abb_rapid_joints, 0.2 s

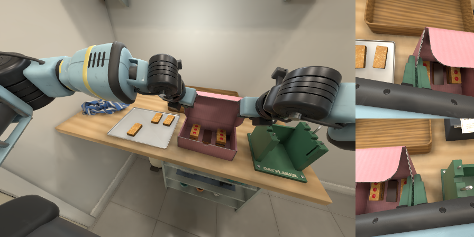R joints 132 35 -87 111 -120 77 69, 604 -102 154, 67 13 -73, 18 -98 -1, 1. L joints 139 35 -95 109 -115 72 70, 611 109 151, 66 -12 -74, -18 -98 1, 1. Torso joints 312. Base. Head 17 39. Camera 225 25 403, 74 22 -63, 29 -96 0
T_ROB_R: MoveAbsJ [132.3,35.3,-86.9,111.3,-119.9,77.5,69.2], vmax, fine, tool0;
T_ROB_R: g_MoveTo 1.4;
T_ROB_L: MoveAbsJ [139.1,35.5,-95.4,109.4,-115.2,71.6,70.0], vmax, fine, tool0;
T_ROB_L: g_MoveTo 1.4;
Set_torso [312.2];
Set_base [0.0,0.0,0.0];
Set_head [16.8,39.3];

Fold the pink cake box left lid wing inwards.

T_ROB_R: MoveAbsJ [133.0,31.0,-88.1,110.8,-123.2,84.3,79.4], vmax, fine, tool0;
T_ROB_R: g_MoveTo 0.1;
T_ROB_L: MoveAbsJ [140.5,31.2,-96.7,108.5,-116.4,77.5,80.3], vmax, fine, tool0;
T_ROB_L: g_MoveTo 0.0;
Set_torso [310.9];
